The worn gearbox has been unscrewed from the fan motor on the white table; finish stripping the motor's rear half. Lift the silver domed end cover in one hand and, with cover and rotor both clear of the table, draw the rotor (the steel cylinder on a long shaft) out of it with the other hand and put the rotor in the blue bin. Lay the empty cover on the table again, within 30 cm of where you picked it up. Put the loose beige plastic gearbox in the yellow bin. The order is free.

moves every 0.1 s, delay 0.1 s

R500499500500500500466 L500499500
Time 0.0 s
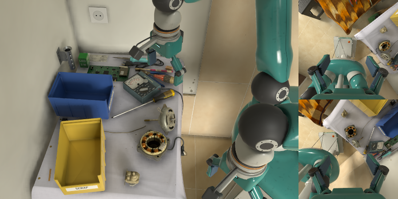C549 R510640395500600500436500577096e576581424 L543648313500600500436500577096e615589309

R496512495500504500500
R489531486500510501500
R484544481500515501500 L500499500
R482548479499516501500
R482548479499516502500
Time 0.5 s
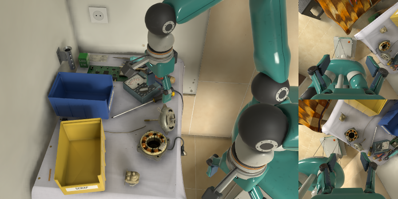C549 R505654389499600500449500586063e570582422 L543648313500600500436500577096e615589309

R483547479499516502500
R483547479500516502500
R483547479500516502500
R482547479499515502500
R482547480499515502500
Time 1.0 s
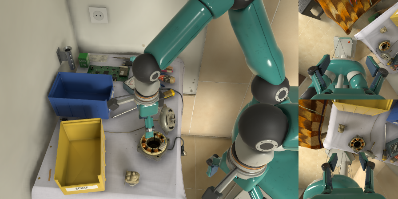C549 R496680378497600500476499597062e553587413 L543648313500600500436500577096e615589309

R483546480499515502500
R484544481499515502500
R484544482499514502500
R485547484500513502500
R489542489500509501500
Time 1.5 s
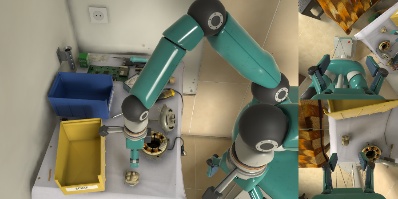C549 R487706367495600500503500600062e535599402 L543648313500600500436500577096e615589309

R494531494499504501500
R498518499
R500507501500500501500
R500501501
R500499500
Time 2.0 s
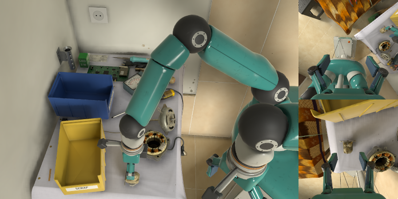C549 R485718365494600501509500600062e526608397 L543648313500600500436500577096e615589309

hold
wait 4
R500497501
hold
hold
R501499500
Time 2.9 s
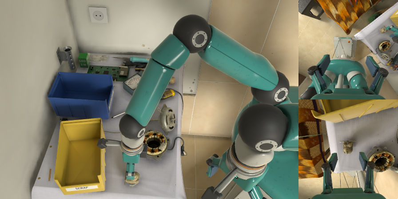C549 R484718365494600501509500600062e526608397 L543648313500600500436500577096e615589309

hold
R500512500
R499531500
R499541501
R499537501
R500526500
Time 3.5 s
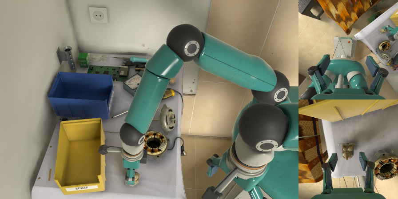C549 R484729365494600501509500600062e521615395 L543648313500600500436500577096e615589309

R500515500500500500460
R500507500500500500460
R500502501500500500460
R501500501500500501460
R501499500500500501460
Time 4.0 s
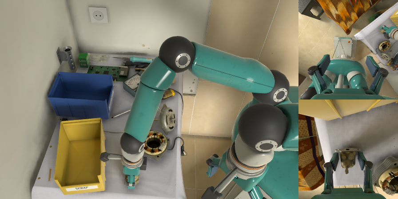C549 R484738365495600501509500600049e518621394 L543648313500600500436500577096e615589309

R500498500500500500464
hold
hold
hold
R498480510500503500500
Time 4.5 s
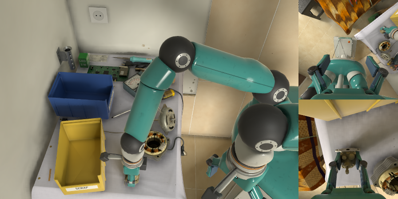C549 R484738365494600501509500600035e518621394 L543648313500600500436500577096e615589309

R494461519499507500500
R493449520499512500500
R494448518500515500500
R489450516500517500500
R482456516500518500500
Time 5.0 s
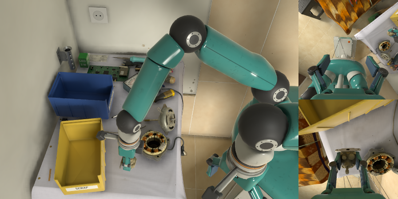C549 R481719373494600501524501597035e525609401 L543648313500600500436500577096e615589309

R474465518500517500500
R467475518500516501500
R459484518500515501500
R454491517500515501500
R454498516499515501500
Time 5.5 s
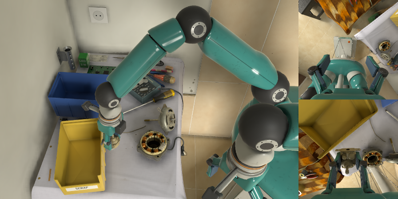C549 R466703382494600502553501585035e526608405 L543648313500600500436500577096e615589309

R457506514499515501500
R462516512500515501500
R468526509500515501500
R475538505500515501500
R482546502500514502500
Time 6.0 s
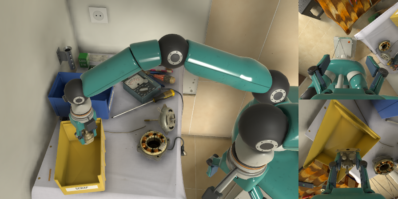C549 R444709389495600503574502567035e514628402 L543648313500600500436500577096e615589309

R487548500500513502500
R490543499500510501500
R494533500500506501500
R498522500
R500511500500501501500
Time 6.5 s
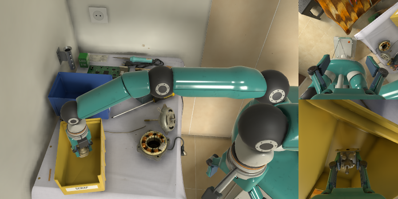C549 R437732389495600504587503550035e508652398 L543648313500600500436500577096e615589309

R500506500500500500523
R500503500500500500500
hold
hold
hold
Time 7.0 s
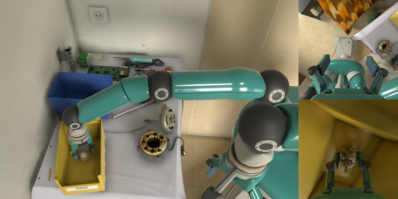C549 R437737389494600504587503549054e508655398 L543648313500600500436500577096e615589309

hold
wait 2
R501479500
R502460500499501500500
R505449500496504498500
R510450501494507495500
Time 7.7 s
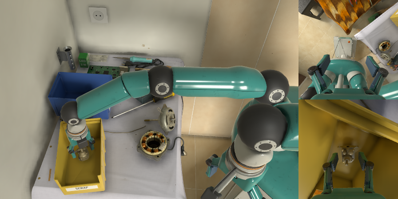C549 R438726389494600503588504548058e509645399 L543648313500600500436500577096e615589309

R515450504491509494500
R520453507489511493490
R526463514489513492500
R531476520489513492500
R534487526489512493500
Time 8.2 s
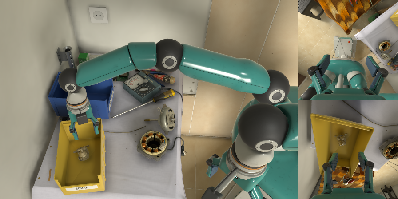C549 R446704392504599488595501532058e514630407 L543648313500600500436500577096e615589309

R535494529489511493500
R538499533489512492500
R539502536489512492500
R540503537489512493500
R541503536489512493500
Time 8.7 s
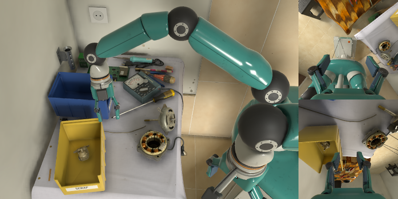C549 R465702408511594466599492511048e524616424 L543648313500600500436500577096e615589309

R541503536489512492500
R541504537489512492500
R540504537489512492500
R541503536489511492500
R540503536489511493500
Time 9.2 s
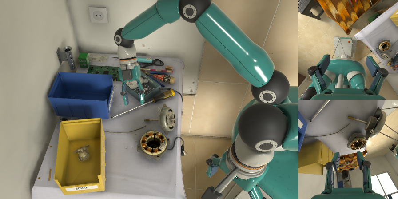C549 R487704428513583445597479491048e534613439 L543648313500600500436500577096e615589309

R540503536490512493500
R538504534490511493500
R536505531490510493500
R533507525491510493500
R530510518492509494500
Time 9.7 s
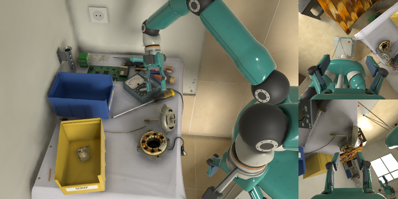C549 R508707446508568428590464477048e541617453 L543648313500600500436500577096e615589309

R520512503495505497500
R508512491
R501507489
R500503494
hold
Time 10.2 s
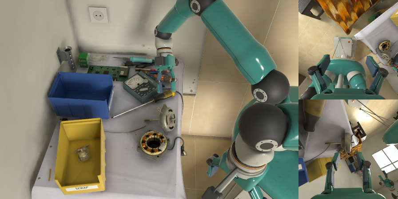C549 R516713447505562422586457472048e544621458 L543648313500600500436500577096e615589309

hold
hold
hold
R501510486
R503521473
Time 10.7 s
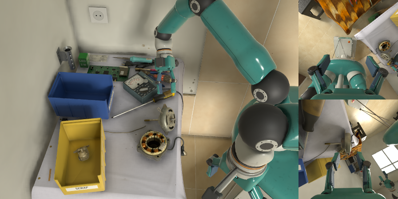C549 R517714445505563422586458472048e543621457 L543648313500600500436500577096e615589309

R503523471
R503518477
R502512485
R501506491
hold
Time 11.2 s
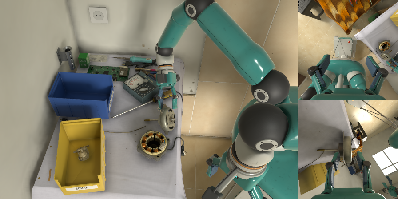C549 R518724434506562422586457472048e540624456 L543648313500600500436500577096e615589309

hold
R500499500
R500499500500500500460
R500499499500500500460
R501499500500500500460
R501499500500500500460
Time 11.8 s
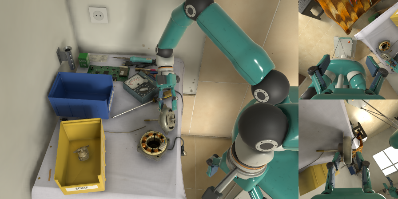C549 R518724434506562422586457472040e540624456 L543648313500600500436500577096e615589309

R500499500500500500466
R500499500
hold
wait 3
R500493500503500508500 L500500501501501501500
R500486500505500515500 L499501502501501502500
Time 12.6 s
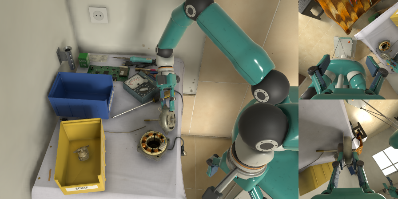C549 R518724434506562422586457472023e540624456 L543648313500600500436500577096e615589309

R497484502506500518500 L497503503503503505500
R493486504505500517500 L495506505505505507500
R490487506504500517500 L493508506506506508500
R488488506504500517500 L493508506506506509500
R488488505505500518500 L493508506506506509500
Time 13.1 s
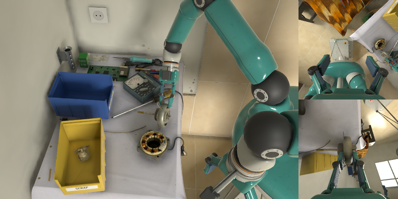C549 R515718435486569429594488469023e546613453 L541651315491599507442489581096e618588307

R489488505505499518500 L493508507507506510500
R489488503505499517500 L492509507507506510500
R490489501505498517500 L493509507507506510460
R492488496505496516500 L492509507507507510460
R494487492504493515500 L492509508508508511460
